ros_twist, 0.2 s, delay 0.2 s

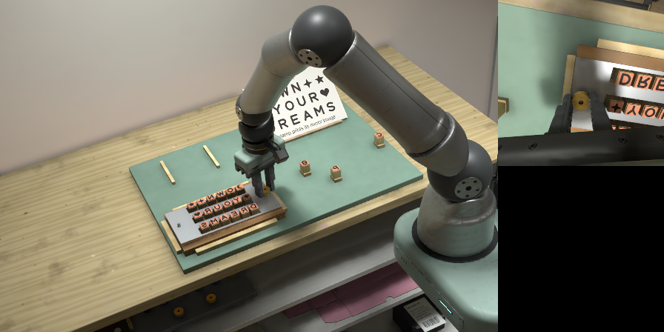R 297 -353 59, 0 0 -100, 97 26 0, 22. Base. Camera 726 836 1107, -25 -75 -61, -91 40 -12

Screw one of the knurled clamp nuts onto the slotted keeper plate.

twist: {linear: {x: 0.000, y: 0.000, z: 0.000}, angular: {x: -0.01, y: 0.00, z: -2.17}}
gripper: {position: 0.015}
cmd_vel: {linear: {x: 0.000, y: 0.000}, angular: {z: 0.00}}
